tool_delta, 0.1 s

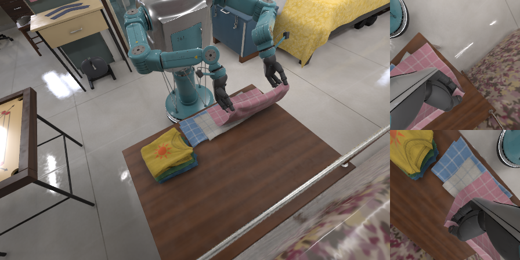R 80 552 486, 49 30 -82, -15 95 26, 0, tips 15 43 122, 21 53 124, 4 53 123. L 318 557 611, 49 30 -82, 15 -96 -26, 0, tips 16 -43 122, 21 -56 125, 5 -54 123. Base. Camera 1430, -10 81 58, 99 12 0

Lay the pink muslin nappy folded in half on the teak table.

R501503490499500500500t503511495i500492497m500498499 L500495493502500500500t501488495i499509496m500502499 B500500500
